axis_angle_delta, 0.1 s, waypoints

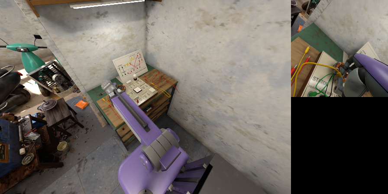R 656 -80 1020, -2 -24 -97, 96 -26 4, 0, tips 17 40 103, 19 61 103, 7 33 70, -8 29 64, -17 31 56. Base. Head -42 50. Camera 13 119 1673, 48 -43 -76, -67 -74 0

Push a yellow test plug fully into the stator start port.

position: -0.8 -2.0 0.9; rotation: 0.99 -0.15 -0.04 8.8; thumb: 0.2 1.2 -0.7; index: 0.2 -1.1 -0.6; middle: 0.0 0.0 0.0; ring: 0.0 0.0 -0.1; little: 0.1 -0.1 0.1
base: 0.0 0.1 0.0
